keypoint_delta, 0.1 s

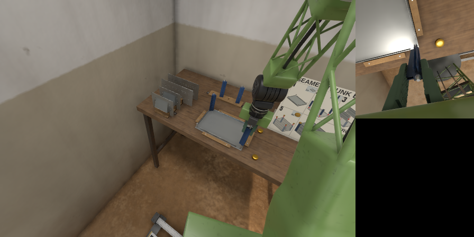R 309 578 458, 0 100 0, 83 1 -57, 23. Camera 706, 0 73 69, 100 0 0

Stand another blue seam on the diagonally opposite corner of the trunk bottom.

R500512500519500487481499513
